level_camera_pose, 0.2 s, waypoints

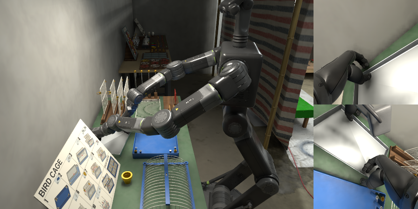R -173 729 1138, 31 95 -5, -94 31 15, 23, tips 15 28 125, 23 65 125, 6 66 125, -10 40 66, -21 39 60. L -370 727 1005, -31 95 5, 94 32 -14, 23, tips 15 -29 125, 23 -66 125, 7 -66 125, -10 -40 66, -21 -39 60. Base. Camera 752, -1 44 90, 100 2 0
R457682534531595495406531515023t500500500i500500500m500500500r500500500l500500500 L407682501469595505594532486023t500500500i500500500m500500500r500500500l500500500 B500500500

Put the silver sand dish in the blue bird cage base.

R457683534531595495406531515023i500501500l500500499 L407682501469595505594532486024t500501500
